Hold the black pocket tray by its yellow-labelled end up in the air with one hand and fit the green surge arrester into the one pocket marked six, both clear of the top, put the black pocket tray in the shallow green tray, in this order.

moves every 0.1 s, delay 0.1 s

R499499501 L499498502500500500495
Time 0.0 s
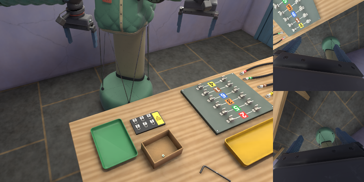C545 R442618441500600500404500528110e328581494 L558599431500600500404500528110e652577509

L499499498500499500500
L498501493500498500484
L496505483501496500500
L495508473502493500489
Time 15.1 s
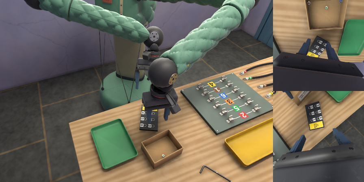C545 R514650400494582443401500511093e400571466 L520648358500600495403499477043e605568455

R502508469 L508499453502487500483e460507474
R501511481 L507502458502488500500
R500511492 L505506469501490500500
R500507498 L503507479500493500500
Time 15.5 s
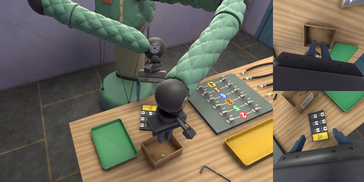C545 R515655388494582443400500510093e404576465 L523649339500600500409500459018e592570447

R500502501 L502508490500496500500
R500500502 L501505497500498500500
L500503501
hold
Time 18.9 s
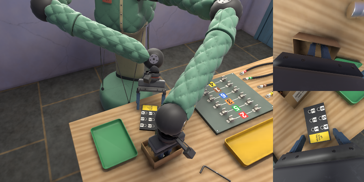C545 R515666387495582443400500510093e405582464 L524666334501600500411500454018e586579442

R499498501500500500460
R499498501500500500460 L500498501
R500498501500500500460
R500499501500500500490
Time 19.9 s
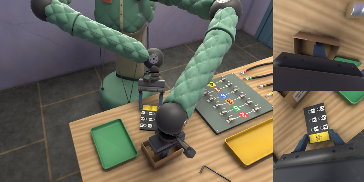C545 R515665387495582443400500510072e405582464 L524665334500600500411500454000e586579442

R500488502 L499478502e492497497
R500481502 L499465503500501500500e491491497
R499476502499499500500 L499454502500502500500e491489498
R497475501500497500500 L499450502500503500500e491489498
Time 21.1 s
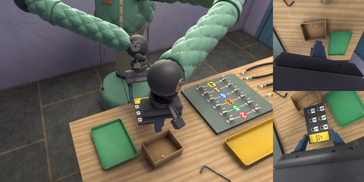C545 R506647382512582444402500480072e389574467 L516632341500600500401500488000e588565446

R481490491500486500500 L481496517500519500500e491502494
R481490492500486500500 L481496517501519500500
R481489492500486499500 L481496517501518500500
R484490493500487499500 L482498516500518500500
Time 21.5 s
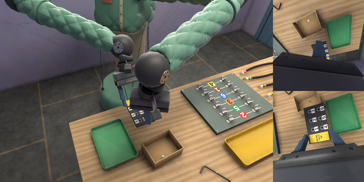C545 R498644378523582448409500459072e379575469 L509631348500600500401500516000e589564447

R486491494499488500500 L483497515500517500500
R488493495499491500500 L486500514500515500500
R492494497500494500500 L489504511500511500500e491506494
R496496499500497500500 L493507507500507500500e490507493
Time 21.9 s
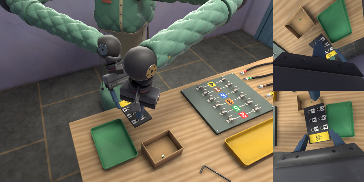C545 R493641375532582452416500446072e371577471 L502632353500600500408500539000e589564447

L496509504e490507493
L498508502500501500500
L499505502
L499502502
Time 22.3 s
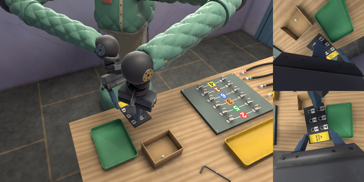C545 R492640374532582453417500444072e370577471 L501636354500600500410500544000e588565446

R499498502
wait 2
R499498501
L500498500500499500510
L502498499500497500506
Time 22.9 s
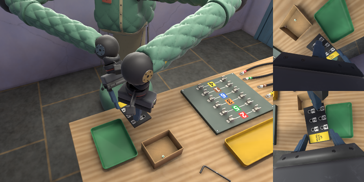C545 R492641374532582453417500444072e370577471 L501637355500600500410500543000e589566446

L505498497500494500504
L509497494500490500500
L512497491500486500510
L513497489500483500500
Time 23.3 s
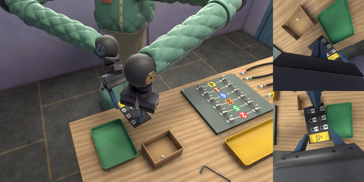C545 R492641374532582453417500444072e370577471 L503637353500600500406500535009e589566446

L514497487500482500503
L516498486499482500500e489503493
L516500487499482499500
L516502487500481499500
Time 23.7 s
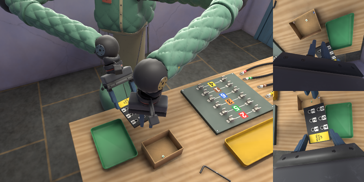C545 R492641374532582453417500444072e370577471 L510637346500600500400499510018e589566446

L516505487500482500500
L517508487500482500500
L518509486499482500500
L516509487499483500500e487510491
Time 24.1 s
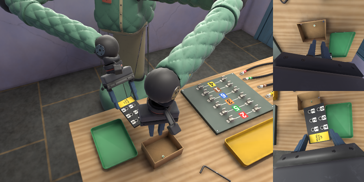C545 R492641374532582453417500444072e370577471 L517640340500600501402500482018e588568445

L514511489500484500500
L511513491500487500500
L506516495499490500500
L503517498499493499500
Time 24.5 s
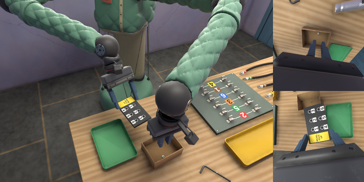C545 R492640374532582453417500444072e370577471 L523645334499600501409500460018e587570444

L501514501500496499500
L500508501
L500504501
L499500502
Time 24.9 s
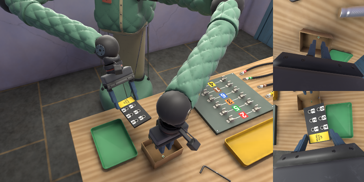C545 R492641374532582453417500444072e370577471 L524652333500600500412500453018e586574443

L499498502
hold
hold
L500502501499499500500
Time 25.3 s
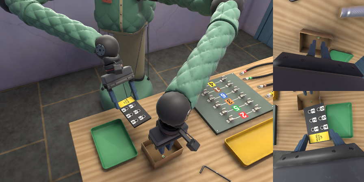C545 R492640374532582453417500444072e370577471 L524653333500600500412500453018e586574443

L500508501e489510493
L500515502e488512492
L499520502e487515491
L499520502
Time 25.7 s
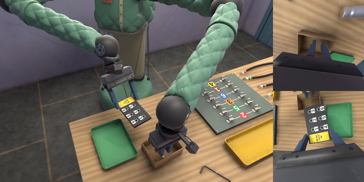C545 R492640374532582453417500444072e370577471 L524658333500600500412500452018e586575443

L499518502
L499510501
L500504501
L500500502
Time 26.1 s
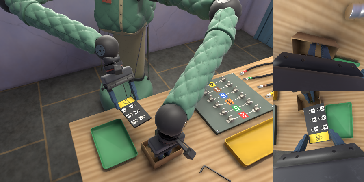C545 R492641374532582453417500444072e370577471 L524665333500600500412500452018e586578442

hold
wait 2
L499498501500500500482
hold
hold
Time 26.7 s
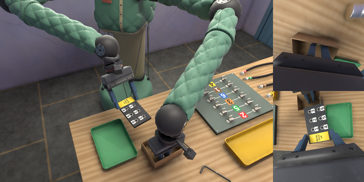C545 R492641374532582453417500444072e370577471 L524666333500600500412500452018e586579442

hold
hold
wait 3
L500495502
L500490502
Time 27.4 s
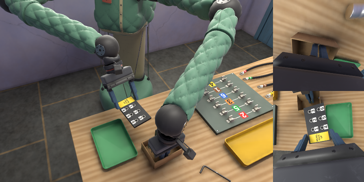C545 R492641374532582453417500444072e370577471 L524666333500600500412500452007e586579442

L499481502
L499472501
L499460501500501500500e489490497
L500453502500503500500e489486497
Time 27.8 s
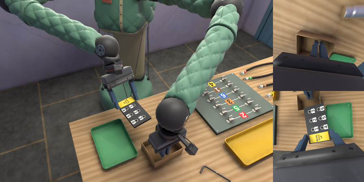C545 R492641374532582453417500444072e370577471 L524657333500600500412500453007e586576443

L498451503500505500500e489487497
L496455505500507500500e490491497
L493464507500510500500e490495496
L489475510500513500500e490496496
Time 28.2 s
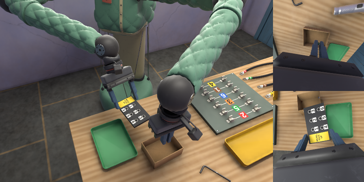C545 R492640374532582453417500444072e370577471 L523638334500600499408499461007e587568445

L485485513501516499500
L483492516500518499500
L481496517500519500500
L482496517500518500500
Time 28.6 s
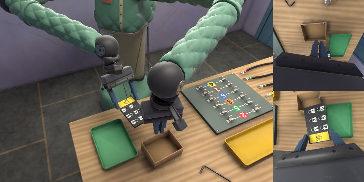C545 R492641374532582453417501444072e370577471 L517633340500600499401500484007e588565446

L482496517501518500500
L482496517501518500500e491503495
L481496517500519500500e491502495
L481496516500518500500e491504495
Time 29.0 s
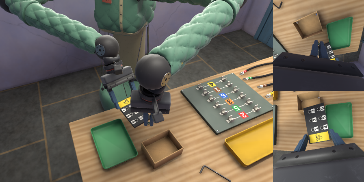C545 R492641374532582453417500444072e370577471 L509632347500600500401500512007e588564446

L482497516500518500500e491506494
L483499516500517500500e491507493
L487502513500513500500e492507494
L491506509501509500500e490507493
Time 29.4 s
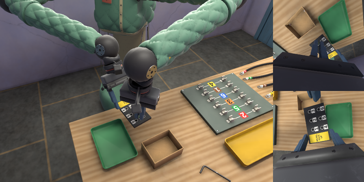C545 R492640374532582453417500444072e370577471 L502632353500600500407500537007e588564447

L495508505501505500500
L497509503
L499507502
L499504502499500500500
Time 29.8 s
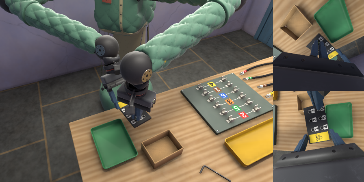C545 R492641374532582453417500444072e370577471 L500637354500600501410500543007e588565446

hold
hold
hold
L499500501
L499502501
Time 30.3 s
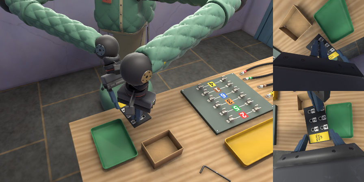C545 R492640374532582453417500444072e370577471 L500637355500600500410500543007e588566446

L499503502
hold
L500499502
hold
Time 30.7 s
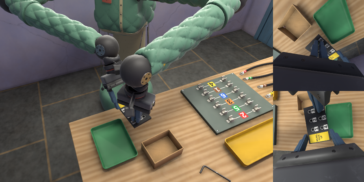C545 R492641374532582453417500444072e370577471 L500639355500600500410500543007e588567446

hold
hold
L499499501
L499500501
L499500502
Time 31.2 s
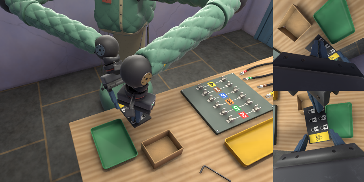C545 R492641374532582453417500444072e370577471 L500639355500600500410500543007e588567446

L499499502
L499499501
L499499501
hold
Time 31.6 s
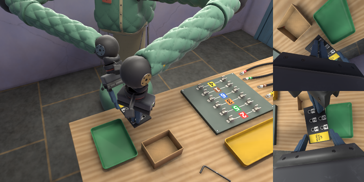C545 R492641374532582453417500444072e370577471 L500640355500600500410500543007e588567446

hold
hold
L500499502500500500511
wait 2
L499498501
hold
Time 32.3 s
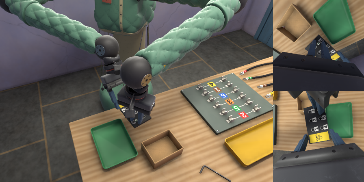C545 R492641374532582453417501444072e370577471 L500640355500600500410500543018e588567446

L499495501
L499492502
L501487502
R499498501 L504483503
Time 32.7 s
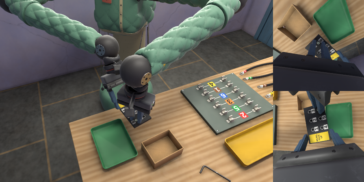C545 R492641374532582453417500444072e370577471 L500639355500600500410500543018e588567446

R496500497500501500500 L510479504e500497501
R491503492500502500500 L518477506e505495504
R485507485500504500500 L528475508e514497509
R481510480499506500500 L535477511e519500511
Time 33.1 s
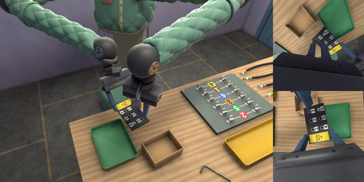C545 R490642372532582452416501445072e370578471 L505631356500600500410500543018e592564448

R479512476499507500500 L535479511e520502512
R477513476500506500500 L533480510e517501511
R479515479500505500500 L524485508e510500507
R482517483499505500500 L516489506
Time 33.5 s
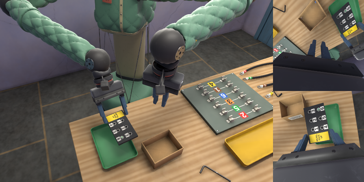C545 R482647362527582450412500453072e370582471 L520623359500600500410500543018e603562456

R487516488 L508493504
R491514492500502500500
R495509496
R498505499
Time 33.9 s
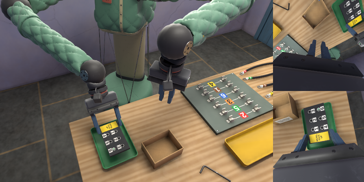C545 R476655356525582449410500457072e370587470 L524620361500600500410500543018e607562458

hold
R499499501
hold
hold
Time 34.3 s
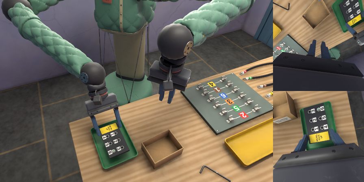C545 R475657355524582449409500458072e371588470 L524620361500600500410500543018e607562458

L500498501
hold
R499499502
R499502503499501500500
R499507503
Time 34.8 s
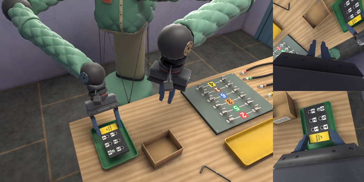C545 R475657355524582449409500458072e371588470 L524620361500600500410500543018e607562458

R499511503
R498512502499500499500
R499509502
R499505502
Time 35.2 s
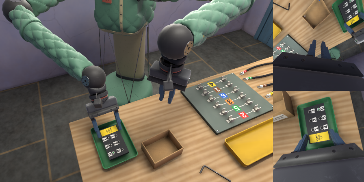C545 R475662355524582447409500459072e370590470 L524620361500600500410500543018e607562458

R500502502 L499498502
hold
hold
R499498501
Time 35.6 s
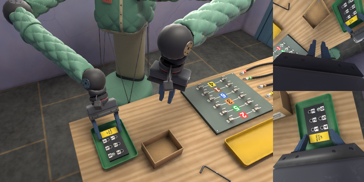C545 R475664356524581447409500459072e370592470 L524620361500600500410500543018e607562458

hold
hold
R500498502500500500513
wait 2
R499498501
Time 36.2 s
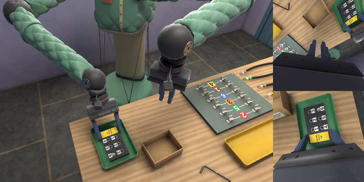C545 R475664356524582447409500459082e370592470 L524620361500600500410500543018e607562458

hold
hold
R499496501
R499492502
R499486502
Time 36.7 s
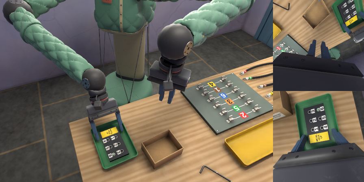C545 R475664356524581447409500459085e370592470 L524620361500600500410500543018e607562458

R499478503
R498470506
R496464509
R494461512
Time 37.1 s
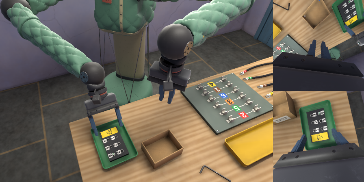C545 R475656357524581447409500459085e369587471 L524620361500600500410500543018e607562458

R494459514
R494466512
R496476508
R498486505
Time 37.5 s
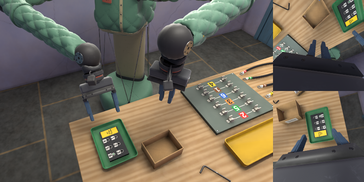C545 R472640361524581447409500459085e364578474 L524620361500600500410500543018e607562458

hold
hold
hold
hold
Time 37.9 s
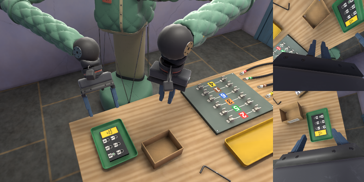C545 R472637362524582447409500459085e363577474 L524621361500600500410500543018e607562458

hold
hold
R499497502
hold
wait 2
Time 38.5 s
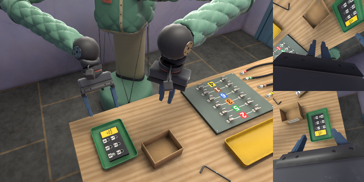C545 R472637362524581447409500459085e363576474 L524620361500600500410500543018e607562458

hold
hold
hold
hold
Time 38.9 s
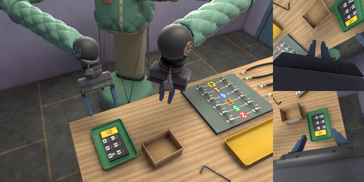C545 R472637362524581447409500459085e363576474 L524620361500600500410500543018e607562458

hold
hold
hold
hold
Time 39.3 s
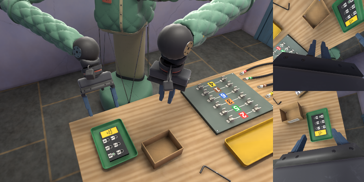C545 R472637362524581447409500459085e363576474 L524620361500600500410500543018e607562458

done
